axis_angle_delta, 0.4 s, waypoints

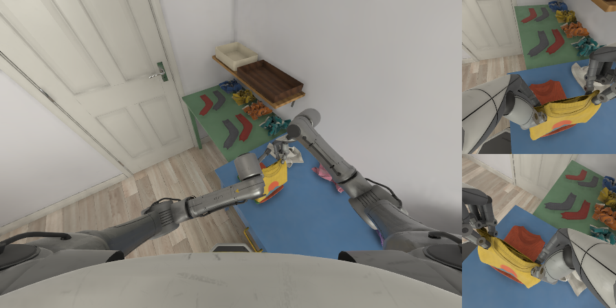R 541 -241 995, -50 -10 -86, 72 51 -48, 0, tips 17 39 135, 18 58 136, 7 48 69, -11 46 61. L 467 -135 984, -6 -62 -78, -72 -52 46, 0, tips 17 -40 135, 18 -58 136, 7 -49 69, -11 -47 61. Base. Head 0 54. Camera 128 -2 1619, 58 0 -81, 0 -100 0

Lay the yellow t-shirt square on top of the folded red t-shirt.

right position: 2.2 1.5 -2.0; rotation: -0.62 0.78 0.12 2.8; gripper: 0.0; thumb: 0.1 1.0 -0.3; index: 0.1 -0.9 -0.3; middle: 0.0 0.0 0.0; ring: 0.0 0.0 0.0
left position: 2.0 1.3 -1.8; rotation: -0.62 0.78 0.10 3.7; thumb: 0.1 -1.0 -0.3; index: 0.1 0.9 -0.3; middle: 0.0 0.0 0.0; ring: 0.0 0.0 0.0
